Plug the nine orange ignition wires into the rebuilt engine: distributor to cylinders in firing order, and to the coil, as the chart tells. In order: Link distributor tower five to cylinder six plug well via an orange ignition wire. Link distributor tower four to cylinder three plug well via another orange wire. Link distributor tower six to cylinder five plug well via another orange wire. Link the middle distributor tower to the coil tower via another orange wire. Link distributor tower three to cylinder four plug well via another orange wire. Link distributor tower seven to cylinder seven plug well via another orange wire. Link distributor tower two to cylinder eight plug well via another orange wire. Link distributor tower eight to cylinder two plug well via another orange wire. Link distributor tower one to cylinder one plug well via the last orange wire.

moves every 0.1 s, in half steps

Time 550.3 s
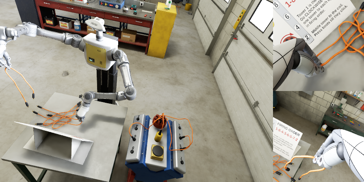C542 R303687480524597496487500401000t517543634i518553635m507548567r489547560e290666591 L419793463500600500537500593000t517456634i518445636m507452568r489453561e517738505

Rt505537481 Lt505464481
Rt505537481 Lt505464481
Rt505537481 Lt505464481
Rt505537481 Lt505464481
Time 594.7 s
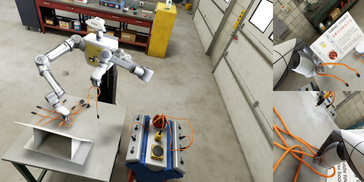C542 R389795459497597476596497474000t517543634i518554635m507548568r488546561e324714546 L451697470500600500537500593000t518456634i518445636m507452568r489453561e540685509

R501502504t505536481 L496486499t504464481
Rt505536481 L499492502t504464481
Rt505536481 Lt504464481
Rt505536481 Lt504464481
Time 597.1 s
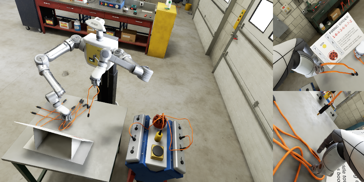C542 R389793460497597476596497474022t514524634i516578636m507547580r489543571e323713546 L451697470500600500537500593000t518456634i518445636m507452568r489453561e539685509

R499464511500502500500 Lt504464481
R496458516 Lt504464481
R494450516 Lt504464481
R490446517 Lt504464481
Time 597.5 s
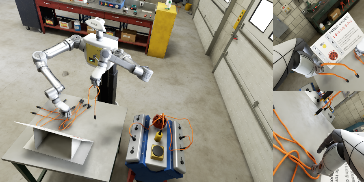C542 R388784462497597476596497473022t514524634i516578636m507547580r489543571e319707548 L451696470500600500537500593000t518456634i518445636m507452568r489453561e539685509

R487442520500502500500e480462511 Lt504464481
R479436524500504500500e473458517 Lt504464481
R474434527501508498500e469456523 Lt504464481
R469434533503514497500e468454527 Lt504464481
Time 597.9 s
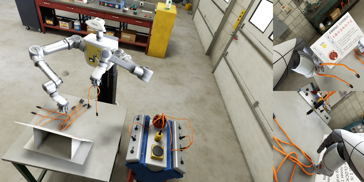C542 R383771467496597476595496469022t514524634i516578636m507547580r489543571e313698552 L451696469500600500537500593000t518456634i518445636m507452568r489453561e539685509

R463430534505522495500e461448539 Lt504464481
R457434542507530494500e460450544 Lt504464481
R453432543506534492500 Lt504464481
R454436545508534492500 Lt504464481
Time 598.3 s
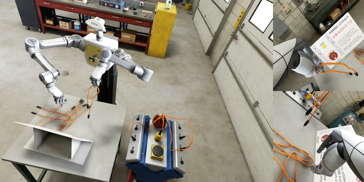C542 R374757475496598481586494449022t514524634i516578636m507547580r489543571e304686562 L451696470500600500537500593000t518456634i518445636m507452568r489453561e539685509

R454434545508536492500 Lt504464481
R452434546508538492500 Lt504464481
R451436544507536494500 Lt504464481
R455436543507534494500 Lt504464481
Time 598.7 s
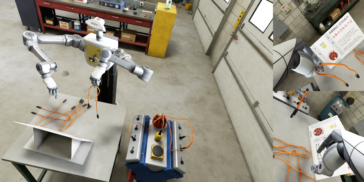C542 R364744483497599487569493428022t514524634i516578636m507547580r489543571e295679574 L450696470500600500537500593000t518456634i518445636m507452568r489453561e539685509

R461442539507532494500 Lt504464481
R465452534507528494500 Lt504464481
R475466523505520497500 Lt504464481
R485476514503512497500 Lt504464481
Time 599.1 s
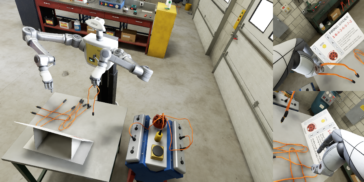C542 R358735489498600491555493416022t514524634i516578636m507547580r489543571e291674584 L450696470500600500537500593000t518456634i518445636m507452568r489453561e539685509

R492486508502506499500 Lt504464481
Lt504464481
Lt504464481
R501500504 Lt504464481
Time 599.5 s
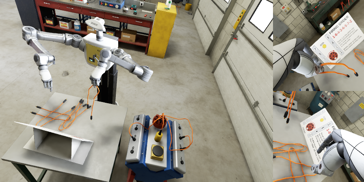C542 R357734490498600492553494415022t514524634i516578636m507547580r489543571e290673585 L450696470500600500537500593000t518456634i518445636m507452568r489453561e539685509

Lt504464481
Lt504464481
Lt504464481
Lt504464481
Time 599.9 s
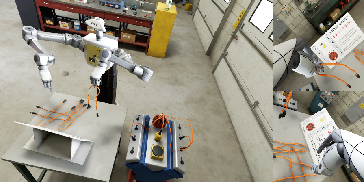C542 R357734490498600492553494416022t514524634i516578636m507547580r489543571e290673585 L450696470500600500537500593000t518456634i518445636m507452568r489453561e539685509

Lt504464481
Lt504464481
Lt504464481
Lt504464481
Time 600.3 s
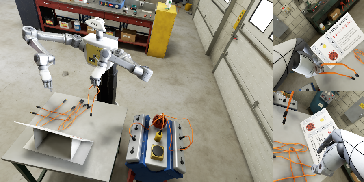C542 R357734490498600492553494416022t514524634i516578636m507547580r489543571e290673585 L450696470500600500537500593000t518456634i518445636m507452568r489453561e539685509

Lt504464481
Lt504464481
Lt504464481
Lt504464481
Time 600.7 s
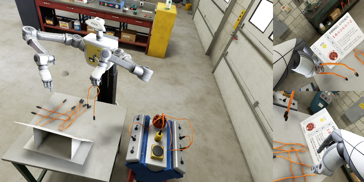C542 R357734490498600492553494416022t514524634i516578636m507547580r489543571e290673585 L450696470500600500537500593000t518456634i518445636m507452568r489453561e539685509

Lt504464481
Lt504464481 B500501501
Lt504464481 B499508503
Lt504464481 B497519507
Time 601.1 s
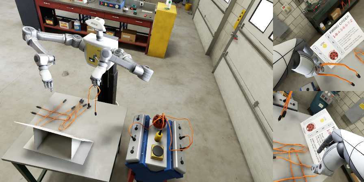C542 R359734489499600492554494416022t514524634i516578636m507547580r489543571e292673584 L452696470501600500536500593000t518456634i518445636m507452568r489453561e541685509

Lt504464481 B494531511
Lt504464481 B492541516
Lt504464481 B490550520
L507498502501500502500t504464481 B489558523
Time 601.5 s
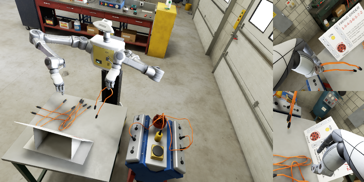C542 R385734483499600492558494419022t514524634i516578636m507547580r489543571e310673575 L479696468500600500531500595000t518456634i518445636m507452568r489453561e562685511

Lt504464481 B488564524
Lt504464481 B488566525
Lt504464481 B487568527
Lt504464481 B487567527
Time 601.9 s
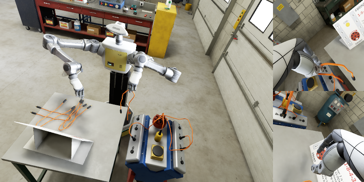C542 R424734475499600492564494423022t514524634i516578636m507547580r489543571e341673563 L519696467500600500524500597000t518456634i518445636m507452568r489453561e597685516

Lt504464481 B488564525
Lt504464481 B489558523
Lt504464481 B490551520
Lt504464481 B492543517
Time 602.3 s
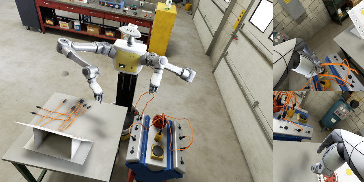C542 R458734471499600492568494427022t514524634i516578636m507547580r489543571e371673553 L553697469499600500518500598000t518456634i518445636m507452568r489453561e629685524

Lt504464481 B494533513
R492500502499500498500 Lt504464481 B496521509
Lt504464481 B498510504
Lt504464481
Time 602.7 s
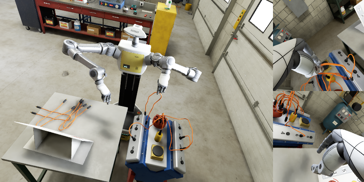C542 R469734470500600491570494429022t514524634i516578636m507547580r489543571e382673549 L564696470499600500516500599000t518456634i518445636m507452568r489453561e641685527

Lt504464481
Lt504464481
Lt504464481
R507496504 Lt504464481
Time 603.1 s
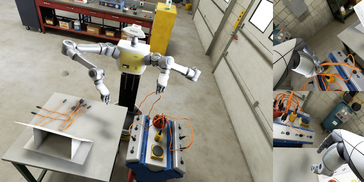C542 R468734470500600491570494429022t514524634i516578636m507547580r489543571e382673549 L563696470500600500516500599000t518456634i518445636m507452568r489453561e642685527

Lt504464481
Lt504464481
Lt504464481
Lt504464481
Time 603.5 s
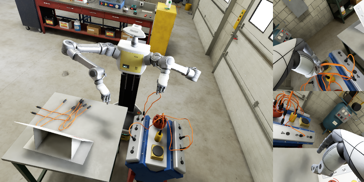C542 R468734470500600491570494429022t514524634i516578636m507547580r489543571e383673549 L563696470500600500516500599000t518456634i518445636m507452568r489453561e642685527

Lt504464481
Lt504464481
Lt504464481
Lt504464481
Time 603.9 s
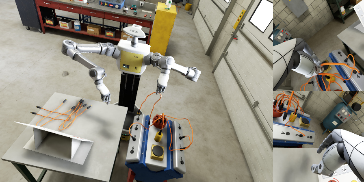C542 R468734470500600491570494429022t514524634i516578636m507547580r489543571e382673549 L563696470500600500516500599000t518456634i518445636m507452568r489453561e642685527

Lt504464481
Lt504464481
Lt504464481
Lt504464481
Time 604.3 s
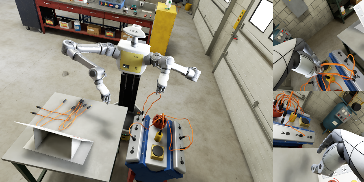C542 R468734470500600491570494429022t514524634i516578636m507547580r489543571e382673549 L563696470500600500516500599000t518456634i518445636m507452568r489453561e642685527

Lt504464481
Lt504464481
Lt504464481
Lt504464481
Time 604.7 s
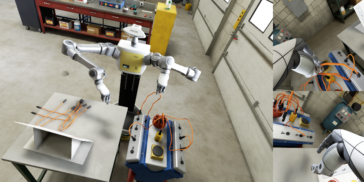C542 R468734470500600491570494429022t514524634i516578636m507547580r489543571e382673549 L563696470500600500516500599000t518456634i518445636m507452568r489453561e642685527

Lt504464481
Lt504464481
Lt504464481
Lt504464481
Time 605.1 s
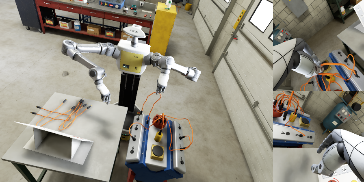C542 R468734470500600491570494429022t514524634i516578636m507547580r489543571e382673549 L563696470500600500516500599000t518456634i518445636m507452568r489453561e642685527

Lt504464481
Lt504464481
Lt504464481
Lt504464481
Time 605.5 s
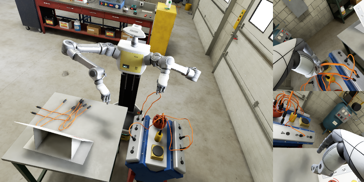C542 R468734470500600491570494429022t514524634i516578636m507547580r489543571e382673549 L563696470500600500516500599000t518456634i518445636m507452568r489453561e642685527

Lt504464481
Lt504464481
Lt504464481
Lt504464481
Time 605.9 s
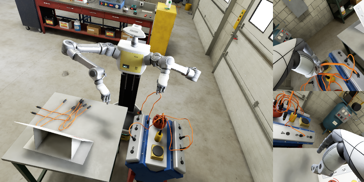C542 R468734470500600491570494429022t514524634i516578636m507547580r489543571e382673549 L563696470500600500516500599000t518456634i518445636m507452568r489453561e642685527

Lt504464481
Lt504464481
Lt504464481
Lt504464481
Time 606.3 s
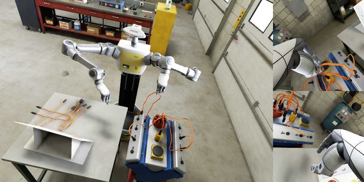C542 R468734470500600491570494429022t514524634i516578636m507547580r489543571e382673549 L563696470500600500516500599000t518456634i518445636m507452568r489453561e642685527

Lt504464481
Lt504464481
Lt504464481
Lt504464481
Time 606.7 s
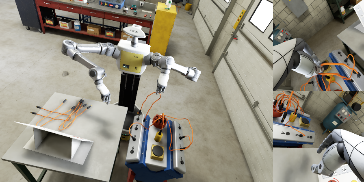C542 R468734470500600491570494429022t514524634i516578636m507547580r489543571e382673549 L563696470500600500516500599000t518456634i518445636m507452568r489453561e642685527

Lt504464481
Lt504464481
Lt504464481
Lt504464481
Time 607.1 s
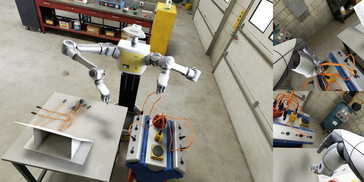C542 R468734470500600491570494429022t514524634i516578636m507547580r489543571e382673549 L563696470500600500516500599000t518456634i518445636m507452568r489453561e642685527

Lt504464481
Lt504464481
Lt504464481
Lt504464481
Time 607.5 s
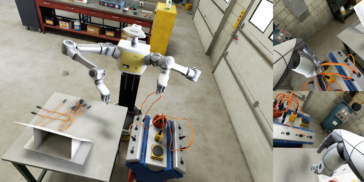C542 R468734470500600491570494429022t514524634i516578636m507547580r489543571e382673549 L563696470500600500516500599000t518456634i518445636m507452568r489453561e642685527

Lt504464481
Lt504464481
Lt504464481
Lt504464481
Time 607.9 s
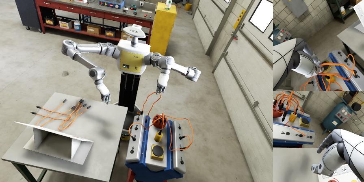C542 R468734470500600491570494429022t514524634i516578636m507547580r489543571e382673549 L563696470500600500516500599000t518456634i518445636m507452568r489453561e642685527

Lt504464481
Lt504464481
Lt504464481
Lt504464481
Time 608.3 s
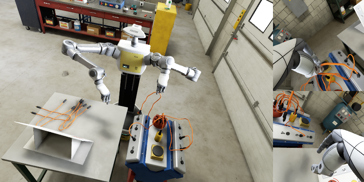C542 R468734470500600491570494429022t514524634i516578636m507547580r489543571e382673549 L563696470500600500516500599000t518456634i518445636m507452568r489453561e642685527

Lt504464481
Lt504464481
Lt504464481
Lt504464481
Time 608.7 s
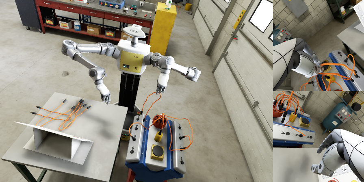C542 R468734470500600491570494429022t514524634i516578636m507547580r489543571e382673549 L563696470500600500516500599000t518456634i518445636m507452568r489453561e642685527

Lt504464481
Lt504464481
Lt504464481
Lt504464481
